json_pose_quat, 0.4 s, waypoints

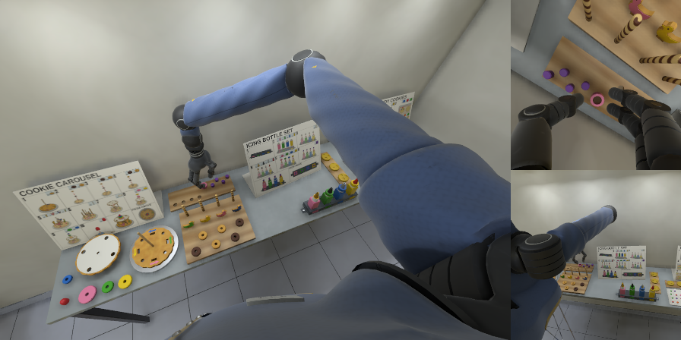R 771 67 95, -1 -1 -100, -61 79 0, 40, tips 0 -32 177, 15 31 178, -15 31 178. Base. Head -15 50. Camera 140 -16 882, 61 -17 -77, -26 -97 0
{"arm": {"position": [0.771, 0.067, 0.095], "rotation": [0.006, 0.323, -0.947, 0.001], "gripper": 0.040, "thumb": [0.000, -0.032, 0.177], "index": [0.015, 0.031, 0.178], "middle": [-0.015, 0.031, 0.178]}, "base": [0.000, 0.000, 0.000], "head": [-0.260, 0.874]}

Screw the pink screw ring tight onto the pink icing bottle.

{"arm": {"position": [0.790, 0.086, 0.067], "rotation": [-0.002, 0.334, -0.942, 0.002], "index": [0.015, 0.030, 0.178]}, "head": [-0.257, 0.874]}
